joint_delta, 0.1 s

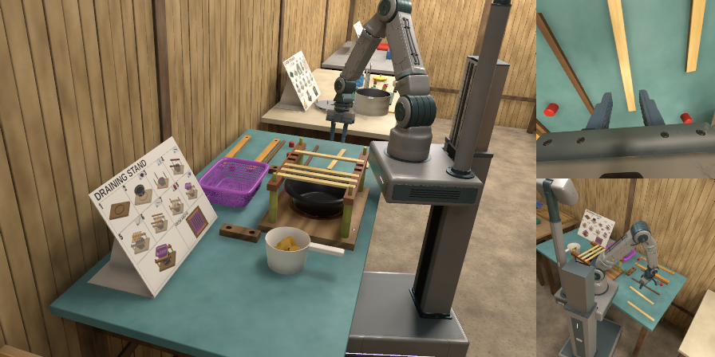R joints 75 31 18 129 -4 28 -119, 269 -294 100, 5 16 -99, -90 43 3, 38. Torso joints 532. Base. Camera 551 1534 771, 0 -90 -43, -100 -2 4

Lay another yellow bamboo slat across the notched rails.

R531511509496489493455500 B500500500
